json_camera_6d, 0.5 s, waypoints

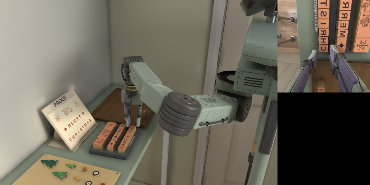R -22 120 1112, -1 91 42, -96 -12 24, 28. Base. Camera 633, 0 -91 -42
{"arm": {"position": [-0.022, 0.120, 1.112], "rotation": [-0.265, 0.408, -0.874, -0.964, -0.118, 0.238], "gripper": 0.028}, "base": [0.000, 0.000, 0.000]}

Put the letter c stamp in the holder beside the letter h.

{"arm": {"position": [-0.052, 0.072, 1.024], "rotation": [-0.266, 0.405, -0.875, -0.964, -0.122, 0.237], "gripper": 0.075}, "base": [0.000, 0.000, 0.000]}
